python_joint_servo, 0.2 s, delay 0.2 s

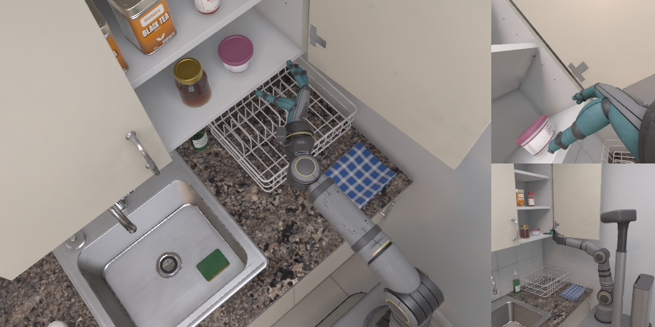R joints -6 2 -5 82 92 -35 -10, 600 -84 1470, 100 6 1, 6 -99 11, 81, tips 13 -8 104, 18 85 105, 4 86 106. Torso joints 594. Camera 125 277 2341, 38 -20 -91, -63 -77 -9
arm.servo_j([-0.105, 0.033, -0.084, 1.423, 1.613, -0.605, -0.179])
arm.gripper.move(0.081)
arm.move_thumb(0.013, -0.008, 0.104)
arm.move_index(0.018, 0.085, 0.105)
arm.move_middle(0.004, 0.086, 0.106)
torso.move(0.594)

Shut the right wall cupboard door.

arm.servo_j([-0.102, -0.205, -0.101, 1.984, 0.779, -0.876, 0.609])
arm.gripper.move(0.080)
arm.move_index(0.018, 0.086, 0.106)
arm.move_middle(0.004, 0.087, 0.106)
